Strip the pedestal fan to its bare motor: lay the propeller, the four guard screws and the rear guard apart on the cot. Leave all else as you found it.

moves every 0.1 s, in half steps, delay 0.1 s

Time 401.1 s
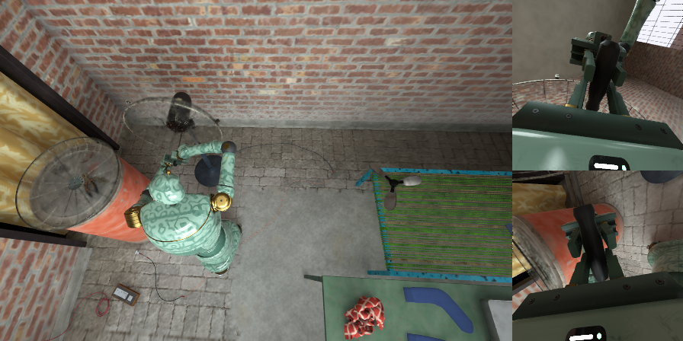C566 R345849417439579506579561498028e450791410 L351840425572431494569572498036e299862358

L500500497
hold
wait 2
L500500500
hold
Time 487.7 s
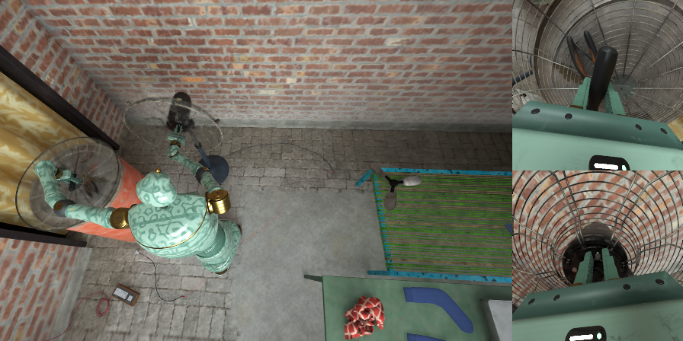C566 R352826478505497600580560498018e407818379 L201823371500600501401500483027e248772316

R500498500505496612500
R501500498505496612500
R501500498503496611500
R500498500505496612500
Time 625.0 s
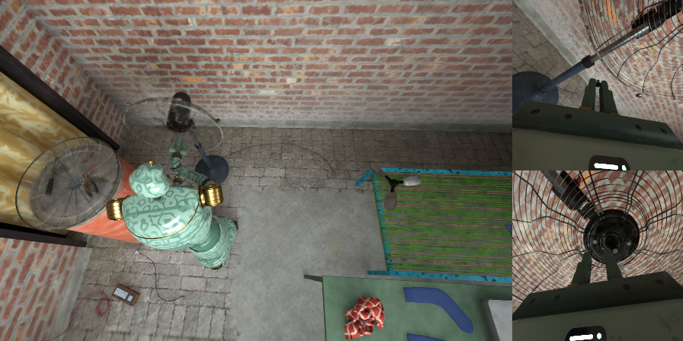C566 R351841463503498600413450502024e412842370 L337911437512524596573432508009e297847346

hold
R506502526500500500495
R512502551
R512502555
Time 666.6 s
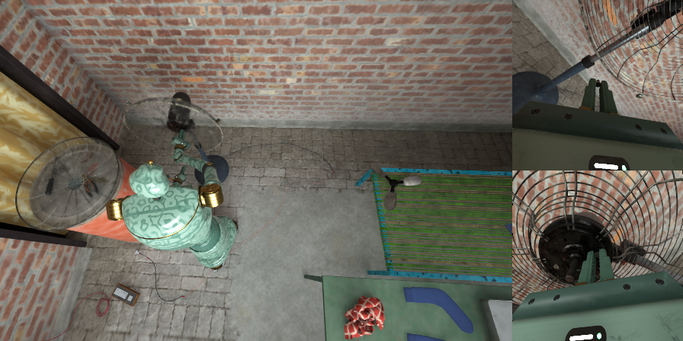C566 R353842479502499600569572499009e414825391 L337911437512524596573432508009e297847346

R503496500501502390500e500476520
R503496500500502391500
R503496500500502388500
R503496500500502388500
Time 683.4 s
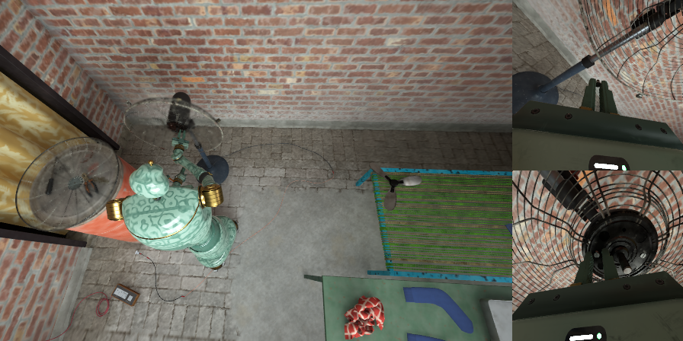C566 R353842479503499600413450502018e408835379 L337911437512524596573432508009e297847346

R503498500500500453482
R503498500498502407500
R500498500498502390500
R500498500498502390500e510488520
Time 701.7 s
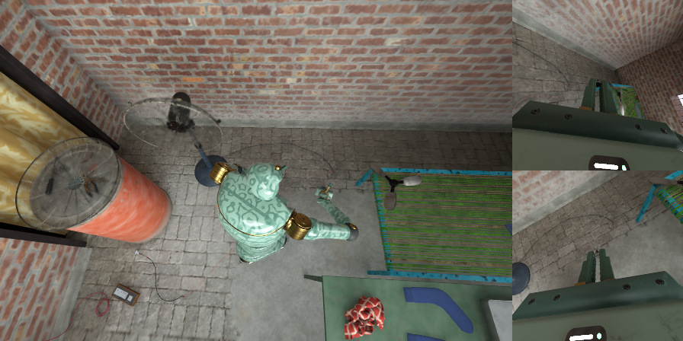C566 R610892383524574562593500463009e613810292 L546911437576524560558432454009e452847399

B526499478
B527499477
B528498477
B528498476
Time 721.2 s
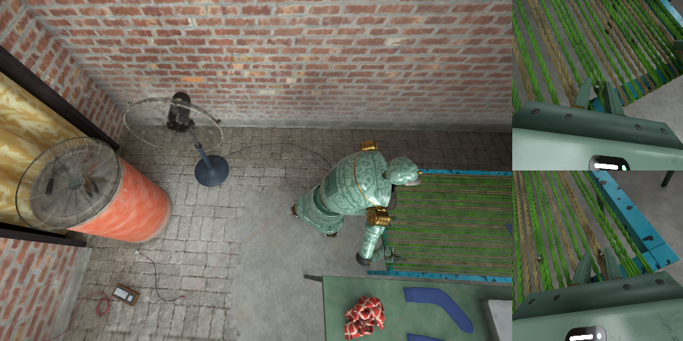C566 R758983266571566477469500405024e662904264 L759983326558568455439500421024e717914415

hold
hold
R497496500 L499500502
R493482502 L494486505
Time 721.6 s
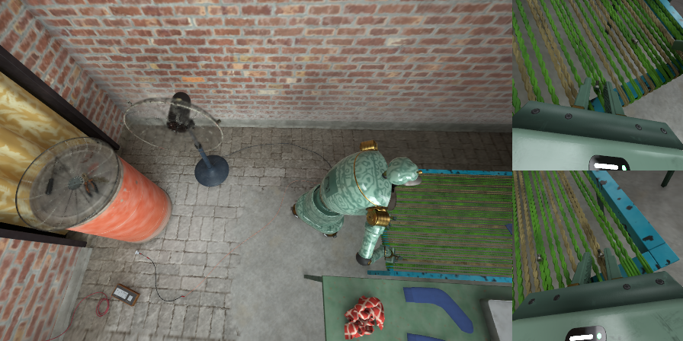C566 R758983266571567477469500405024e662903263 L759983326558568455439500421024e717914415

R488464506500502500500 L489470509
R491450513500508500500 L489454509
R494442518500514500500 L490442507
R502432524500522500500 L492430504
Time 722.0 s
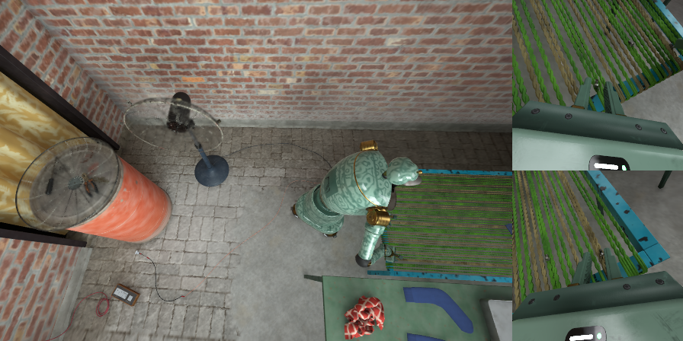C566 R756976267570567475466500406024e660900261 L757978328558568455439500421024e718915420

R507428527498526499500 L495428504
R506452519498518499500 L498452503
R502484507500506500500
hold
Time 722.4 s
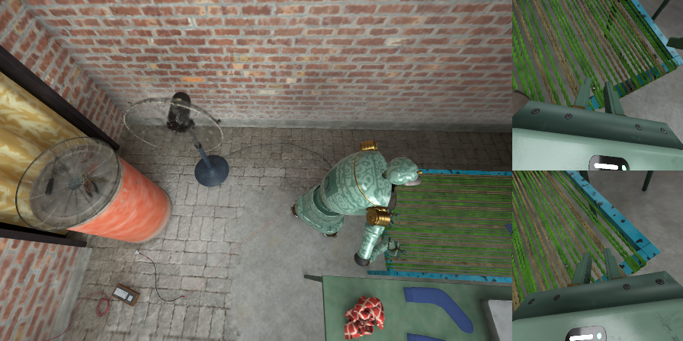C566 R757963272565567464452500412024e659902263 L756964329558568455439500421024e720915424

R500500500 L498498499500500500500
L498498499
hold
hold
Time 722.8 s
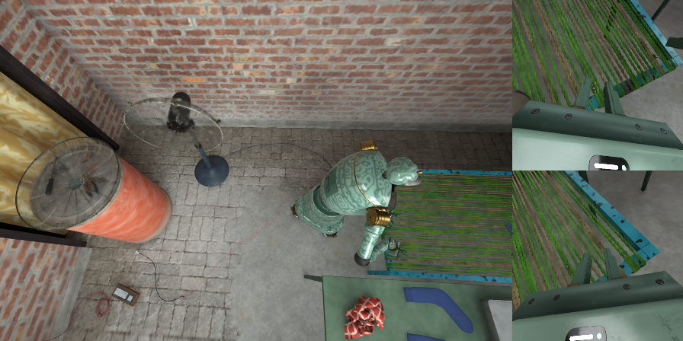C566 R757963272565567465453500412024e659902263 L756964329558568455439500421024e720915424

R500494500 L500494500
R500484500e500488500 L500484500e498484499
R500474500e500478500 L502476501e496472499
R500466500500500497500e500470500 L500468500e491462499
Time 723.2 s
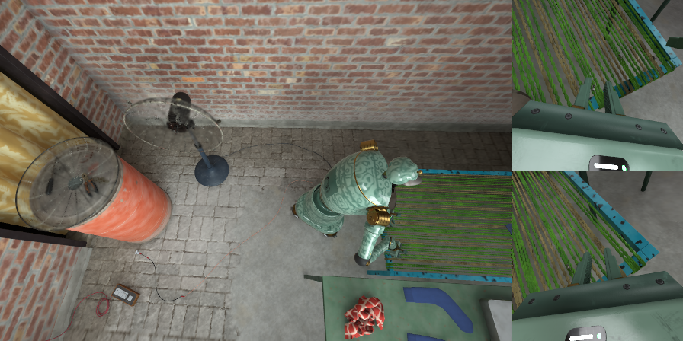C566 R757960272566567465453500412024e659899263 L756961329558568455439500421024e719912424

R500462500e500464500 L500462500e490456497
R500454500e500458500 L500452500501500498500e491450499
R500446500e500454497 L499446502e493450500
R500448500e500456497 L499450502e493450500
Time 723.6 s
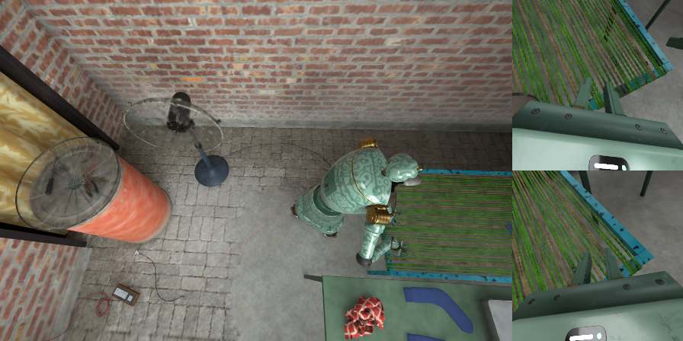C566 R757952272566566465453500412024e659893262 L756952329559568456439501421024e718905424

R500454500e498458499 L500454500e491450499
R498458499e499460502 L500456500e491450499
R498456499e498460503 L500456500e491450499
R499460502e498462503 L498460499e490450497
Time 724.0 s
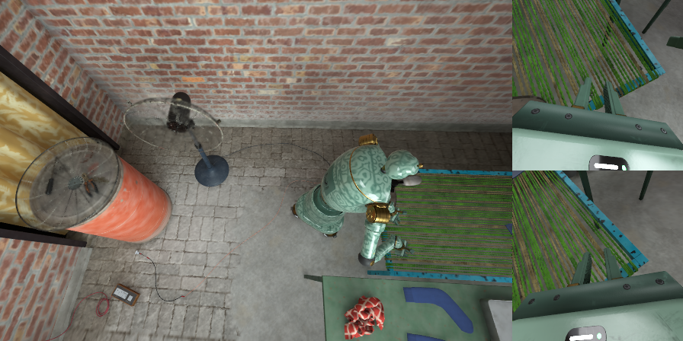C566 R757940272566566465453500412024e658882262 L756941329559568456439501421024e716891424

R499460502e499460504 L498460499e491450499
R499456502e499458502 L499458502e493450500
R500456500e499460502 L499458502e493450500
R498460499e498462503 L499460502e491452499
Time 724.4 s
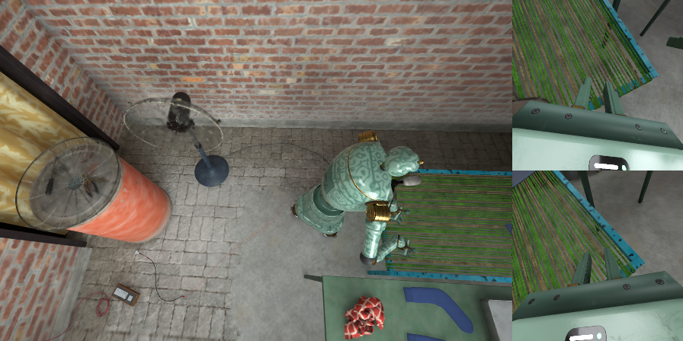C566 R757931272566566465453500412024e658873263 L756932329559568456439501421024e714880423

R498460499e498460503 L500458500e491452499
R499458502e500460503 L500458500e492450497
R499460502e500460503 L500462500e492450497
R500458500e500460503 L500460500e492452497
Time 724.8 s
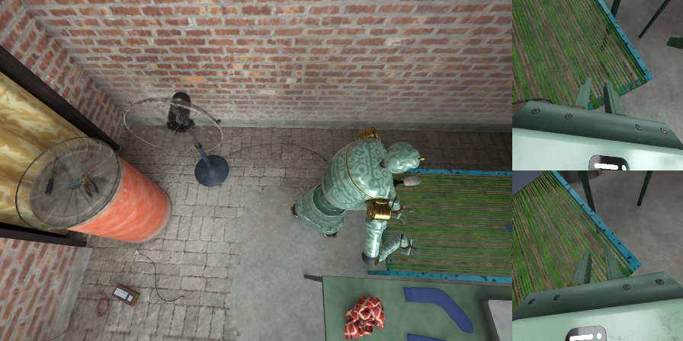C566 R757922272566566465453500412024e657864263 L756923329559568456439501421024e712870422

R500460500e500460503 L500458500e491454499
R499462502e499460504 L499460502e492452497
R499460502e499460504 L497460500e492452497
R498458499e499458502 L498460499e492452497
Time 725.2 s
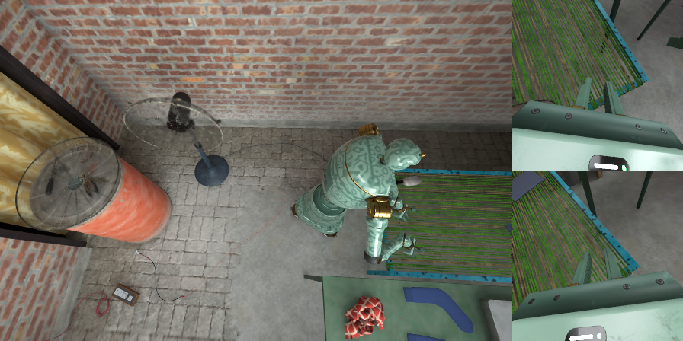C566 R757915272566566465453500412024e657858264 L756916329559568456439501421024e711862422

R498460499e499460502 L500460500e492454497
R498462499e500460503 L499462502e492454497
R499460502e500460503 L499460502e492452497
R499460502e500458503 L499460502e492452497
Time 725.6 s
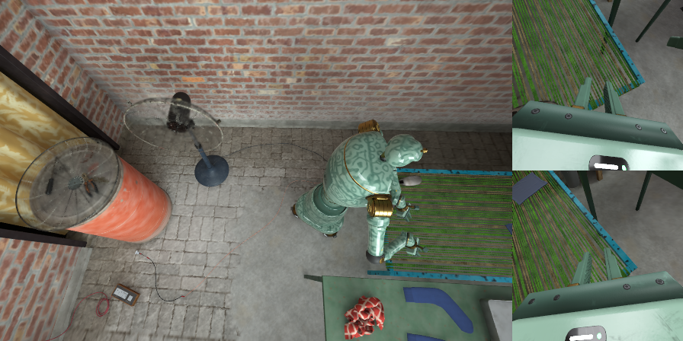C566 R757907272566566465453500412024e657849264 L756907329559568456439501421024e709852421

R500460500e500458503 L500460500e492452497
R498460499e500458503 L500460500e492454497
R499462502499500502500e500458503 L500462500499500502500e491454496
R499466502e501460506 L499466502e490454493
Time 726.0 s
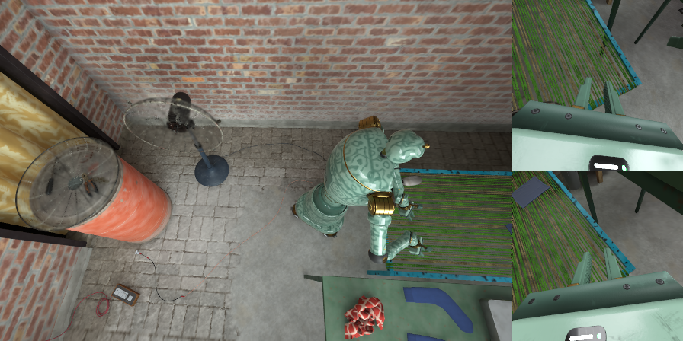C566 R757897272566566464453500412024e657837265 L756898329558568455439500421024e707839420

R500474500e501466506 L497474500e490458493
R500484500e502476501 L498482499e495474494
R498492499e501488498 L500492500e497490498
hold
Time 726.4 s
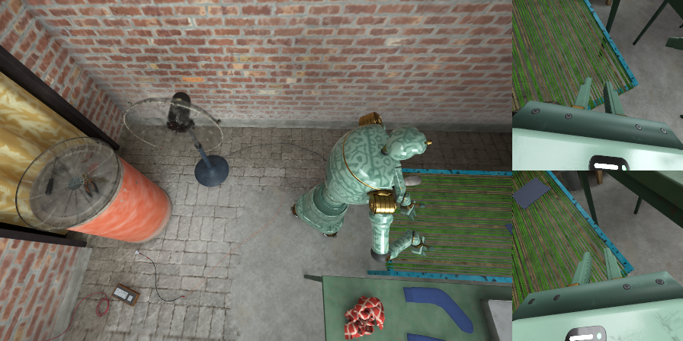C566 R757894272566566464453500412024e658832266 L756894329558568455439500421024e705833419

hold
hold
R499498502500500500495 L503456510488496506510
L504416518476490510500
L507400525467488511500
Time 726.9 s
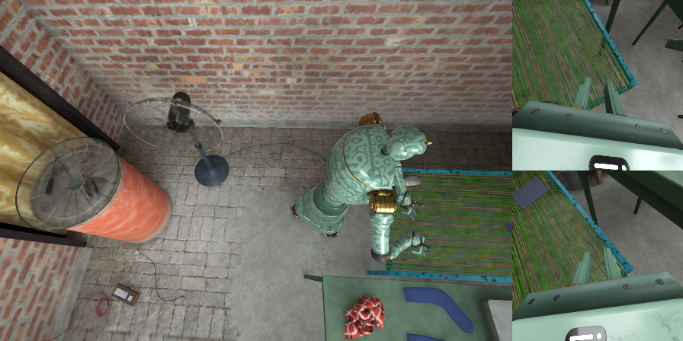C566 R757894272566566464453500412019e657832266 L756891329557568454440496420034e706833422

R502490504501502498500 L508400523467490511500
R509460519504508491500 L509398521467490511500
R516426539507514483500 L507398520467490511500
R519408549510516480500 L506398522467488511500
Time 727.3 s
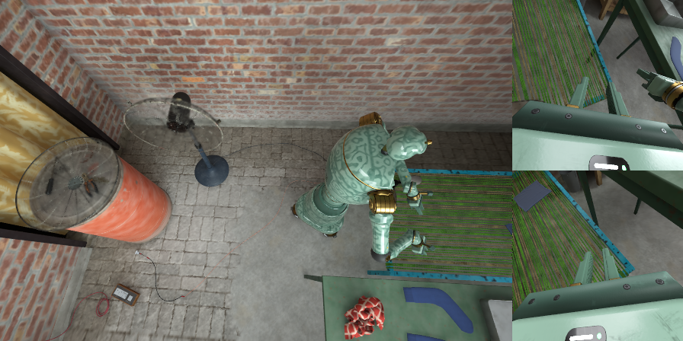C566 R758888275567564463449504414019e657833267 L758867335556559442449470420034e710832438

R519408549511518478500 L508398523467488511500
R518412550511518478500 L508398523469490509500
R517414555509516477500 L509398521469490509500
R517422562510514475500 L508398523469488512500e501498523
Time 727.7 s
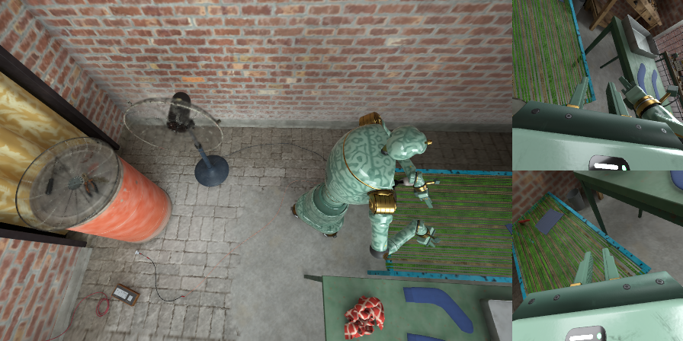C566 R762869286572557459441519422019e659839274 L760845340557548434458448426034e712831446

R517430572513512472500 L510398524469488512500e500498517
R516438581515506469500 L508400523467490511500e502496514
R514444587516504467500 L510398524469490509500e503494512
R512450593516502467500 L510398524469488509500
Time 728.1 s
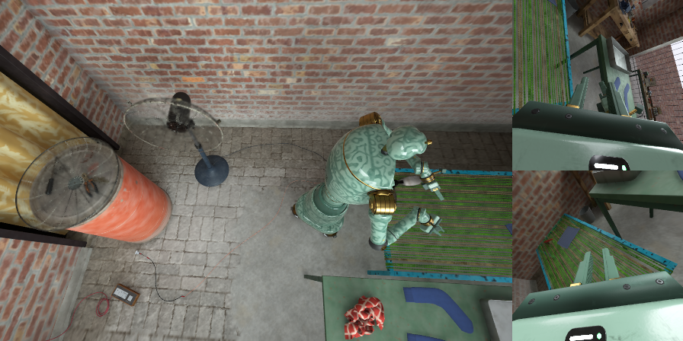C566 R765854302579545459441539429019e663846287 L761823346559537428469428438034e712830450

R512452595516502467500 L511398523469488509500
R511454597516502467500 L508398523467490511500
R511452594516502467500 L510398524469490509500
R509452596516500467500 L510398524469488509500
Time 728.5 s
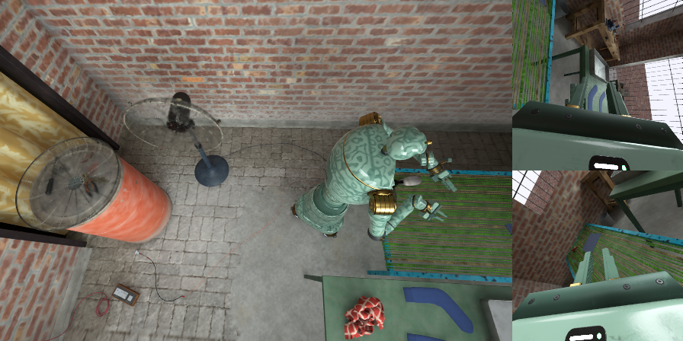C566 R768844322587530462452560437019e667850302 L763801351562524426480413455034e714828449

R509452596516500467500 L510398524469488509500e512490479
R511452594517502466500 L508398526467490511500e513488475
R509452593517502466500 L510396527467490511500e516482472
R508452595515502466500 L510398527470488510500e519476467
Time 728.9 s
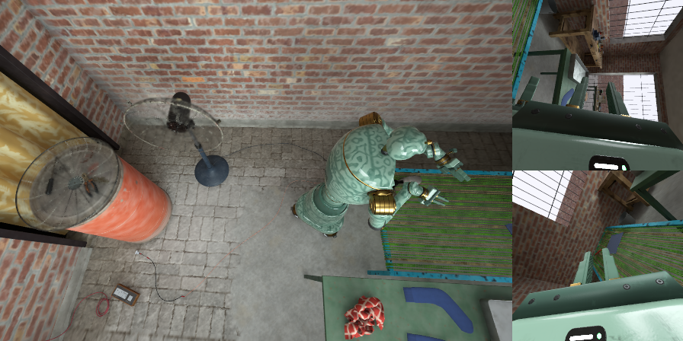C566 R770835340592514463466576445019e670851313 L765782356566513426489404473034e716826446

R506456586521502468500 L508400526470488510500
R503472554550500465500 L508398526469488509500
R500490520580498462500e489502529 L508406523471490509500
R500498500593496461500 L505440514482494504500
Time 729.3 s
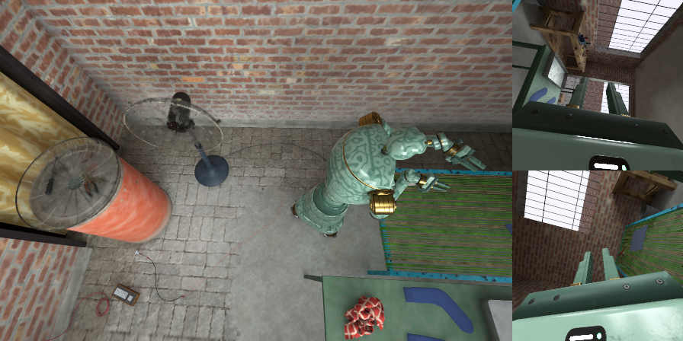C566 R772826357592499462490596473019e673850329 L768757363572500431499400498034e722818437

R500500497595496461500
R498500499598498460500e485504514
R497500500598498460500e499500502 L497500500500500500500
R500498500597498462500e500500500
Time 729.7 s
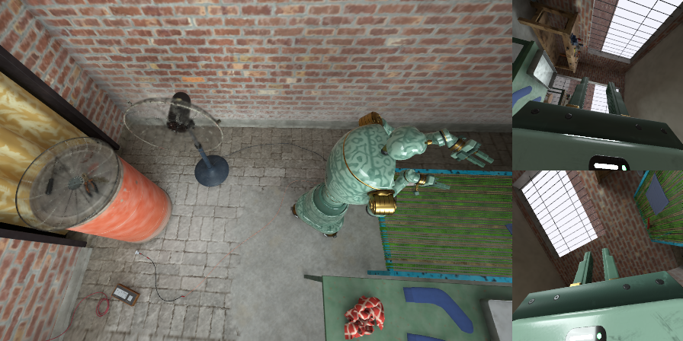C566 R772826357592498462519588543019e670850332 L768752364573498432500400503034e723817436

R501500498597496462500e500500500 L498500499
R500500500597496462500e502500497
R497498500595498461500e499500502
R498498499598498460500e499500502
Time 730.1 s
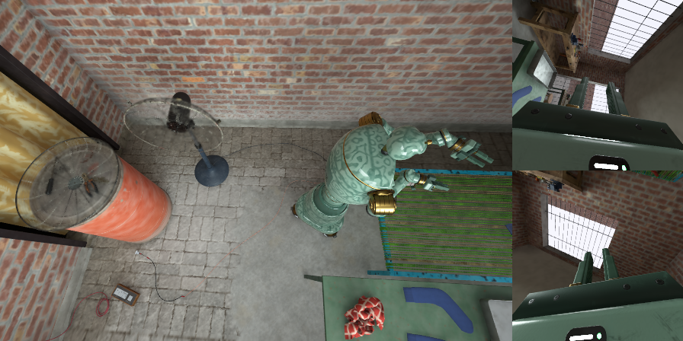C566 R772826357593498462537530588019e670850332 L768753364573498432500400503034e723817436

R498500499598498460500e501500498
R500500500597498462500e501500498
R500500500595496461500e501500498
R500498500597498459500e498500503
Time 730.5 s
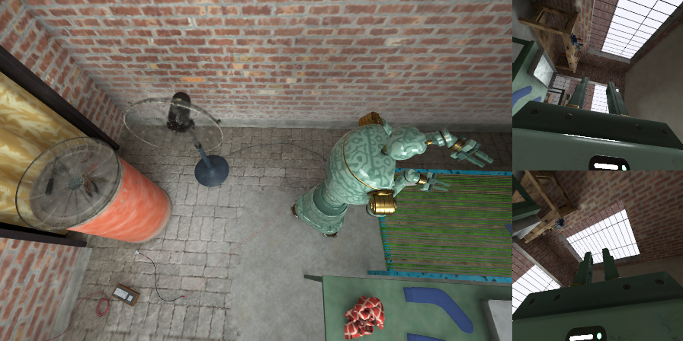C566 R772827357592499462534454582019e670850332 L768753364573498432500400503034e723817436

R497498500591498463500e498500503
R499498502556498477500
hold
R498500499503500500500
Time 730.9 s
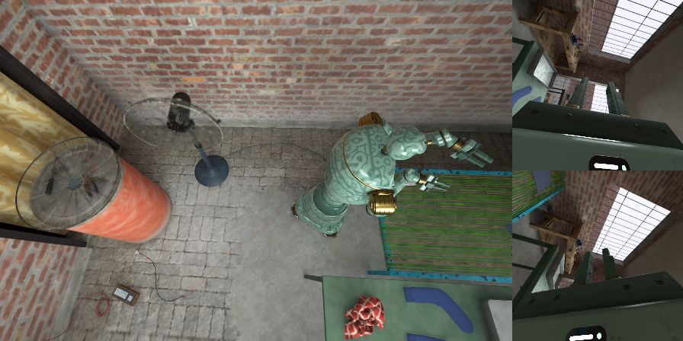C566 R772826357592498461518413547019e670850333 L768753364573498432500400503034e723817436

R498500499
hold
Le512480534
L500500500e524454569
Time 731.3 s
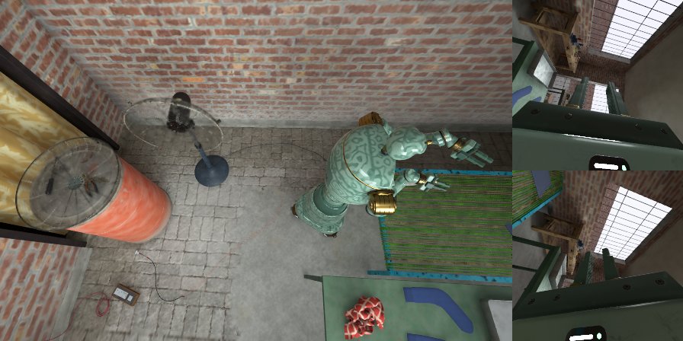C566 R772827357592499461518413546019e670850333 L768753364573498432500400503034e724815439

L500500503e526438583
L500500503e521430580
L500500503500500500500e516424573
Le511422567
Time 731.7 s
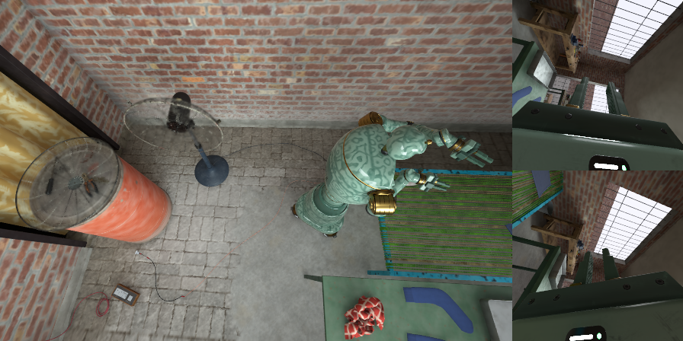C566 R772827357592499461518413546019e670850333 L768752364573497432500400504034e728805452

L499500502e506426554
Le502452531
L500500500502500501500
hold
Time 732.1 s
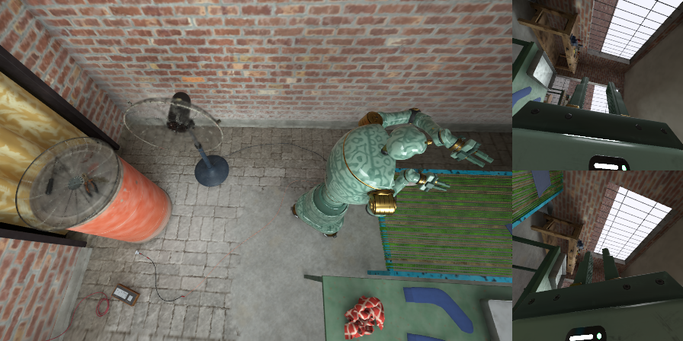C566 R772827357592499461518413546019e670850333 L768752364573497432500400504034e729791463

L498498499500500500500
hold
Re505498494
Re516496482
